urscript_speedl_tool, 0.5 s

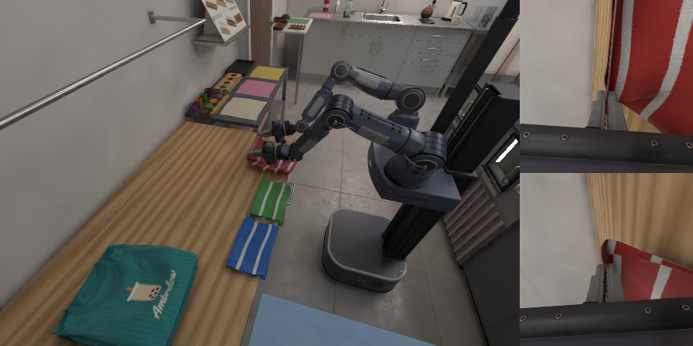R 6 747 1074, -96 27 4, 26 96 -8, 3. L -40 747 914, -92 27 28, 26 96 -8, 3. Base. Camera 1650, 0 69 72, 100 0 0

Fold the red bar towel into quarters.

speedl(in_tool([0.003, -0.001, 0.008, 0.00, 0.00, 0.00]), a=5) # right
rq_move(255) # right
speedl(in_tool([0.001, -0.001, 0.010, 0.00, 0.00, 0.00]), a=5) # left
rq_move(254) # left
set_base([0.000, 0.000, 0.000])
